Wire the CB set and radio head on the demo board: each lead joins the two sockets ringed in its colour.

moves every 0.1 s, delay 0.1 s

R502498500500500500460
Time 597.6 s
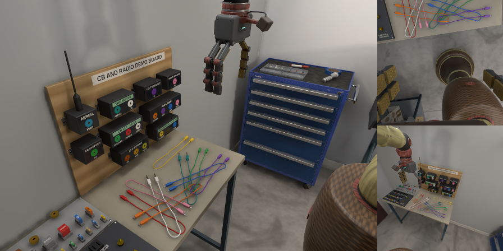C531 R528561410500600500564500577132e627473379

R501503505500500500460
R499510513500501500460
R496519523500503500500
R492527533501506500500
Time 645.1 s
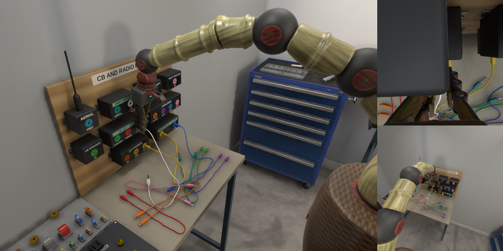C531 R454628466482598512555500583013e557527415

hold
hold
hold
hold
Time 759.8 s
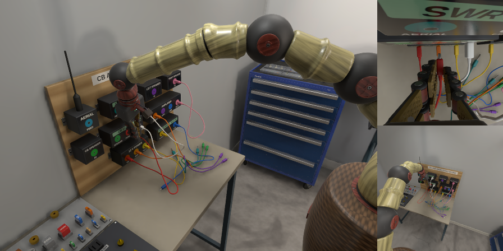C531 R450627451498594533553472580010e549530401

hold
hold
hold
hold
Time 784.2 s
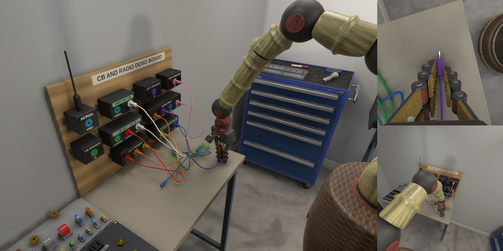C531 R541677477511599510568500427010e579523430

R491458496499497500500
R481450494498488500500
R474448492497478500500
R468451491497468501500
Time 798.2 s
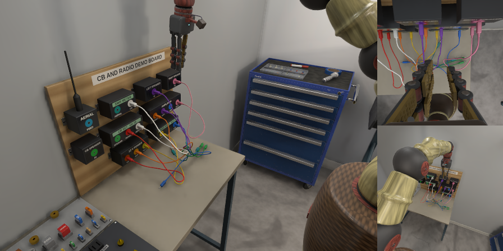C531 R495566490490599507554500584023e587497420

R557463513500502499500
R562471514499505499500
R565483515498511499500
R566495516497518499500
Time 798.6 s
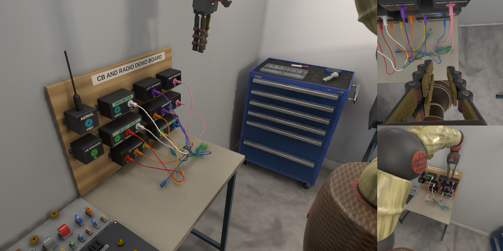C531 R518552495491599506558500581023e602487416

R564510516497523498500
R559522515497526498500
R553534514497528498500
R546543513497529498500
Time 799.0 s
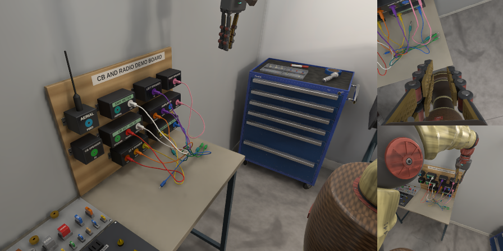C531 R543558502493600505581503558023e613484415

R538550512497529498500
R531555511497529498500
R524559509498529498500
R518561508499528498500
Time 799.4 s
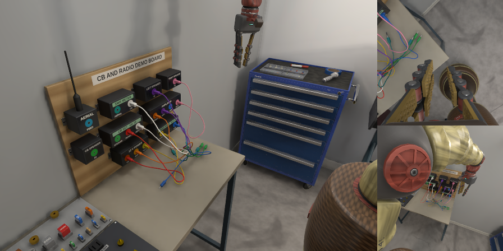C531 R557576507497600502597503525023e615485419

R511562506499528498500
R505563506499528498500
R499564505499527498500
R493564505499524498500
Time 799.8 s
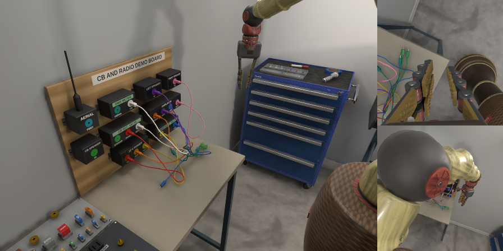C531 R562606511500600500598500480023e610495430

R487563504500519499500
R482563503501512499500
R478561502501506500500
R473560501
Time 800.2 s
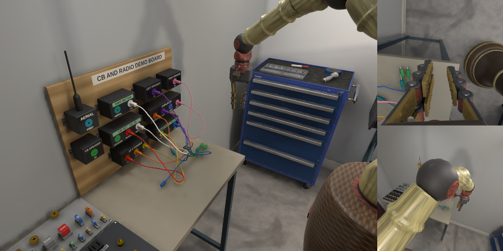C531 R557629513502600498591497458023e604504438

R468558501
R464555500
R462550500
R462544499
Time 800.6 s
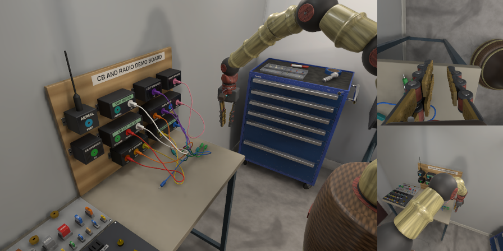C531 R543657514503600498590497456023e590525448

R466536499
R473526498
R482515499
R492505499
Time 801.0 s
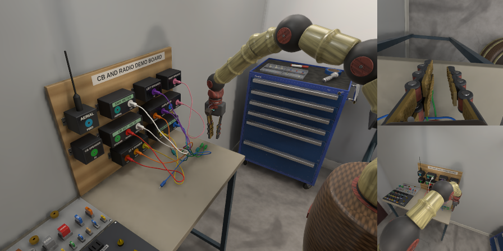C531 R531671514503600498590497456023e582537450

hold
hold
hold
hold
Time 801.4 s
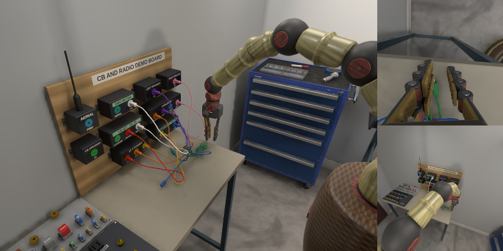C531 R530672514502600499590498457023e582537450

hold
R499498499
R498498499
hold
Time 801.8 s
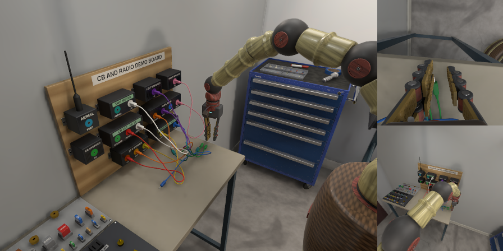C531 R529672514502600499590498457023e581538450

hold
hold
R500501499
R500505500
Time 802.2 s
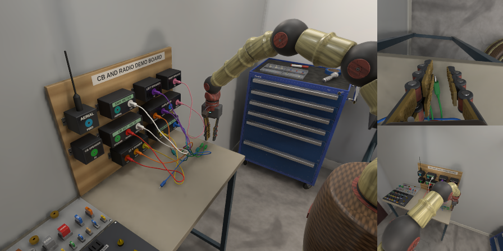C531 R529672514502600499590498457023e581538450

R499510500
R499512500501500501500
R500511499
R502507498
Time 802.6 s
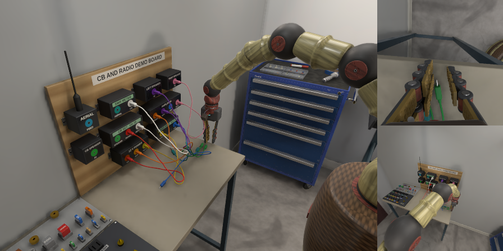C531 R528677514501600499590498457023e580541451

R504502498
R507499497
R512498495
R515498494
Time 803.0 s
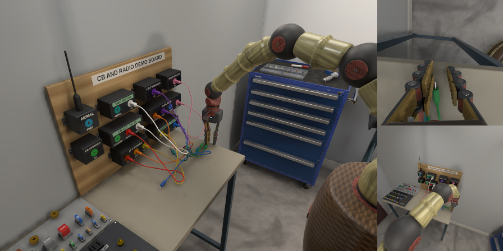C531 R531679513501600500590499457023e581540451

R515497494
R515498493
R515498494
R515498494
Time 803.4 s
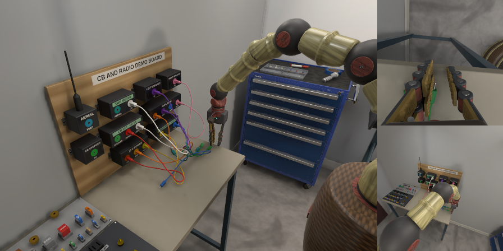C531 R537678511501600500590499457023e584537451

R513498494
R509497496
R505494497
R502488498
